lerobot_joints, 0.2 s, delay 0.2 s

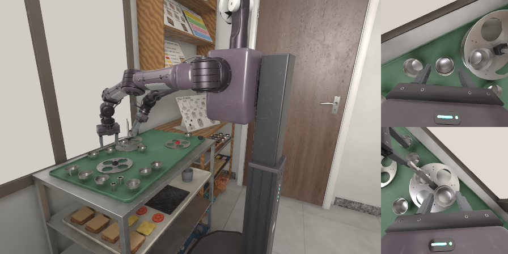R joints 89 0 -127 36 -28 32 -89, 721 19 103, 26 46 -85, 87 -49 0, 56. L joints 86 13 -116 32 -61 19 -81, 695 216 66, 16 -6 -99, -33 -95 0, 68. Torso joints 754. Base. Camera -272 801 464, 55 -79 -27, -82 -58 1
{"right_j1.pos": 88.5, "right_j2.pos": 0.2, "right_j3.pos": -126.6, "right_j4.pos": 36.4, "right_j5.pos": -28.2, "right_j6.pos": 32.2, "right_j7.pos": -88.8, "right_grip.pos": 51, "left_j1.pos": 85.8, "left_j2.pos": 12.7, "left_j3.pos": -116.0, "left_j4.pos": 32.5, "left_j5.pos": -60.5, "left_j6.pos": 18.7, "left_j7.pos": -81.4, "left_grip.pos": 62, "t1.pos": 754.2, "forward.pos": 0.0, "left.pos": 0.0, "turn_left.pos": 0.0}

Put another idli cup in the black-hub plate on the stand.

{"right_j1.pos": 83.8, "right_j2.pos": -2.6, "right_j3.pos": -128.3, "right_j4.pos": 30.1, "right_j5.pos": -25.9, "right_j6.pos": 33.4, "right_j7.pos": -89.2, "right_grip.pos": 45, "left_j1.pos": 83.2, "left_j2.pos": 10.2, "left_j3.pos": -117.5, "left_j4.pos": 28.0, "left_j5.pos": -58.6, "left_j6.pos": 20.3, "left_j7.pos": -81.8, "left_grip.pos": 62, "t1.pos": 754.3, "forward.pos": 0.1, "left.pos": -0.1, "turn_left.pos": 0.0}
